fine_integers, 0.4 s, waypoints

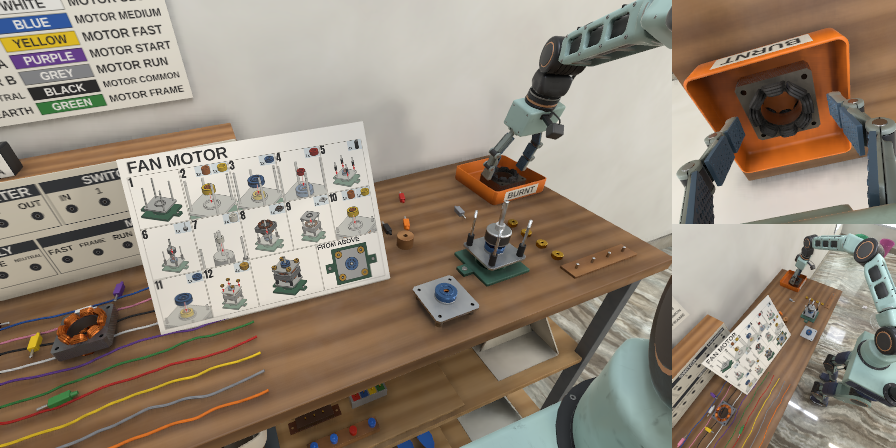R 630 -405 62, 26 0 -97, -2 100 0, 95. Base. Camera 16 244 489, 77 -24 -59, -33 -94 -6
62996,-40469,6235,-259,28819,-2,9536,0,0,0

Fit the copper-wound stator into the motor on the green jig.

59706,-35766,13409,-383,28809,7,10352,-5,-2,0
